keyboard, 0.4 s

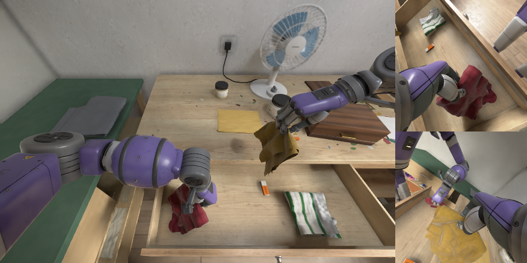R 250 310 272, -20 98 0, -98 -20 1, 0, tips 15 43 122, 16 57 125, 3 56 124, -13 52 121. L -15 528 148, -51 86 0, -86 -51 0, 0, tips 16 -44 122, 21 -59 125, 4 -57 124, -13 -53 121. Base. Head 0 49. Camera 653, 0 75 66, 100 0 0

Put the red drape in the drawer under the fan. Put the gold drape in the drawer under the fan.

L> d23 f10 j1
